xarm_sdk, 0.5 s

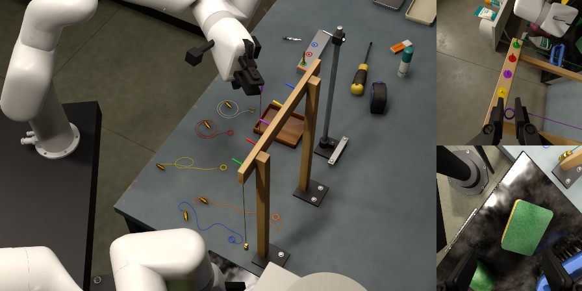R 461 -267 970, 4 5 -100, 100 9 4, 89. L 588 98 1188, 30 -95 3, -29 -12 -95, 16. Camera 535 -699 2092, -2 58 -81, 100 -6 -6
right.set_servo_cartesian([460.8, -266.9, 970.2, 177.5, -2.5, 95.1])
right.set_gripper_position(850)
left.set_servo_cartesian([588.2, 97.7, 1187.7, -88.0, -18.4, -163.2])
left.set_gripper_position(154)

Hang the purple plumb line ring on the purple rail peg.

right.set_servo_cartesian([460.8, -267.0, 970.2, 177.5, -2.5, 95.1])
left.set_servo_cartesian([558.0, 28.6, 1187.3, -88.0, -17.9, -163.7])
left.set_gripper_position(115)
